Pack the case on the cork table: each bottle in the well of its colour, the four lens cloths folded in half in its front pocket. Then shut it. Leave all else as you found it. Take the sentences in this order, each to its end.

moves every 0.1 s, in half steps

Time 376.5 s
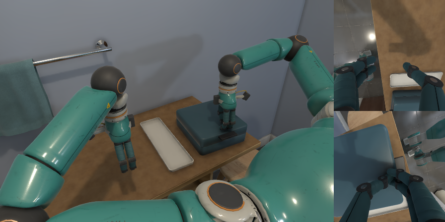C533 R551622411500600498519497402000t500501642i512503644m488501645e618563445 L468604357497600508461492592060t500539646i512463647m488462647e446572287

R502490502
R502476502m500484492
R507460505t500504495i500497497m500497497
R511452509t500479502i500519502m500520502
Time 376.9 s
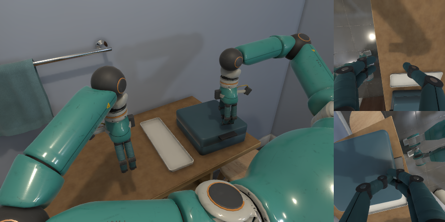C533 R552616412501600497519497402000t500499642i512504644m488503645e619562444 L468604357497600508461492592060t500539646i512463647m488462647e446572287

R520454515502498500500t500462503i500534503m500533503
R529460520502494500500m500530503
R538468529502494502500t500477501i500521501m500523500e550492493
R547474534502494502500e557498492
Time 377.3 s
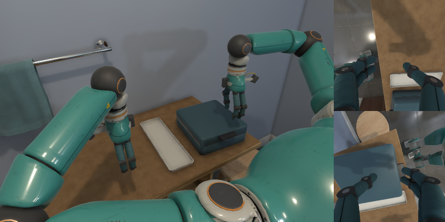C533 R559607417500600499523499403056t500462646i512536647m488535647e627560443 L468604357497600508461492592060t500539646i512463647m488462647e447572286

R549478536502492500500m500506499e559502492
R549478536504492499500
R549476536504492499500t500501500i500500499m500500499
R551478535502492500500t500501500m500499500
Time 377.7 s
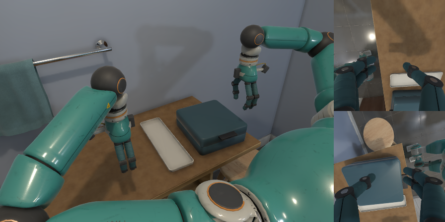C533 R571602425500600501529501404060t500461645i512538647m488538646e640561441 L468604357497600508461492592060t500539646i512463647m488462647e446572287

R552478537502492500500
R549478536504492501500
R547478536504494501500
R549478536502494500500
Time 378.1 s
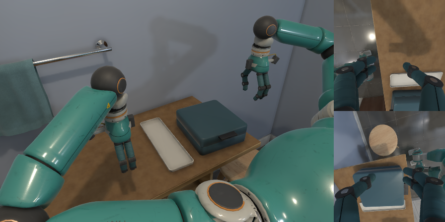C533 R582597433499600503534504406060t500461645i512538646m488538647e651564438 L468604357497600508461492592060t500539646i512463647m488462647e446572287

R545480532502494500500
R538484529502494500500
R529486522502494500500
R520490515
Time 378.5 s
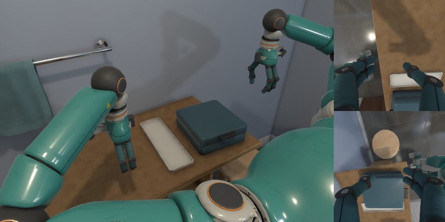C533 R590594438498600504538505408060t500461645i512538646m488538647e659566435 L468604357497600508461492592060t500539646i512463647m488462647e446572287

R511496509
R505500503502500500500
R500500500
hold
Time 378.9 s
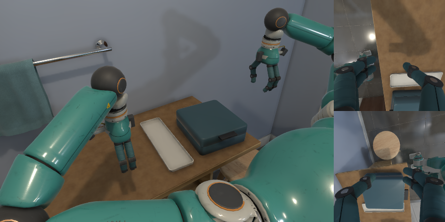C533 R591594439498600505538505408060t500461645i512538646m488538647e660566434 L468605357497600508461492592060t500539646i512463647m488462647e446572287

hold
hold
hold
hold
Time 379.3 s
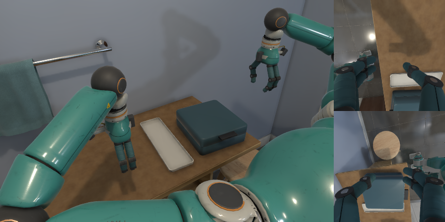C533 R591593439498600505538505408060t500461645i512538646m488538647e660566434 L468605357497600508461492592060t500539646i512463647m488462647e446572287

hold
hold
hold
hold
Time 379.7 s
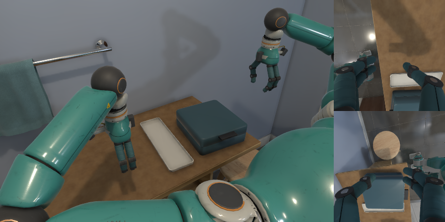C533 R591594439498600505538505408060t500461645i512538646m488538647e660566434 L468605357497600508461492592060t500539646i512463647m488462647e446572287

done
